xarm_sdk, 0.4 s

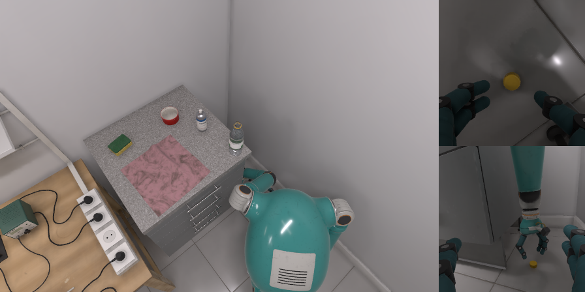R 367 53 241, 42 91 0, 91 -42 -5, 126, tips 0 -75 146, 12 74 147, -12 74 147. L 521 230 63, 1 0 -100, -100 5 -1, 57, tips 0 38 145, 12 -36 147, -12 -36 146. Camera -299 286 1925, 53 6 -85, 10 -99 -1
right.set_servo_cartesian([367.1, 53.0, 240.8, -89.2, -87.2, -25.7])
right.set_gripper_position(850)
right.move_thumb(0.0, -75.4, 145.6)
right.move_index(11.5, 74.2, 146.5)
right.move_middle(-11.5, 74.3, 146.6)
left.set_servo_cartesian([521.4, 229.5, 63.3, -179.7, 0.0, -92.7])
left.set_gripper_position(383)
left.move_thumb(0.0, 37.6, 145.2)
left.move_index(11.5, -36.4, 146.5)
left.move_middle(-11.5, -36.2, 146.1)

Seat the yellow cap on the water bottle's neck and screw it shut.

right.move_thumb(0.0, -74.7, 145.6)
right.move_index(11.5, 73.5, 146.4)
right.move_middle(-11.5, 73.6, 146.3)
left.set_servo_cartesian([519.3, 227.4, 32.3, -179.7, 0.1, -92.7])
left.set_gripper_position(288)
left.move_thumb(0.0, 29.4, 145.2)
left.move_index(11.5, -28.4, 146.6)
left.move_middle(-11.5, -29.2, 146.2)
